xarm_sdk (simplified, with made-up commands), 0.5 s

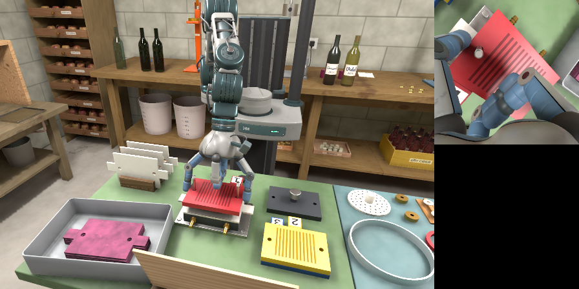R 586 -39 79, 34 -1 -94, -3 -100 0, 138, tips 0 -75 157, -23 0 97, 0 82 156, 14 0 130. Base. Camera 1117 77 510, -86 -19 -48, -22 98 1
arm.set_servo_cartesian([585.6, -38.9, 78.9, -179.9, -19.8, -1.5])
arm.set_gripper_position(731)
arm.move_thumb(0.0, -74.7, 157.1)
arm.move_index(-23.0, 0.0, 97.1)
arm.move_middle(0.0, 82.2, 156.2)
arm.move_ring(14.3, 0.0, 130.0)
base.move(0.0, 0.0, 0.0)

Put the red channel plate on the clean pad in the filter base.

arm.set_servo_cartesian([585.2, -39.2, 62.8, -179.8, -20.0, -1.5])
arm.set_gripper_position(652)
arm.move_thumb(0.0, -68.4, 157.1)
arm.move_index(-23.7, 0.0, 98.4)
arm.move_middle(0.0, 72.3, 157.8)
arm.move_ring(16.7, 0.0, 127.7)
